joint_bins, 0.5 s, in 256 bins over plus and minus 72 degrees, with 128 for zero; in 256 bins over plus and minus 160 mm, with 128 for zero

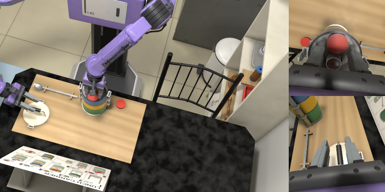R joints 74 61 81 82 128 66 -114, 532 -226 875, 4 81 -59, 100 -5 0, 38. L joints 137 -1 37 111 117 41 59, 434 27 921, 14 -1 -99, -6 -100 0, 53. Torso joints 765. Base. Camera 1149 201 2426, -45 3 -89, -18 98 12

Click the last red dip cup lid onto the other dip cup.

128 128 128 128 128 128 128 103 147 150 129 141 129 144 108 143 128 128 128 128
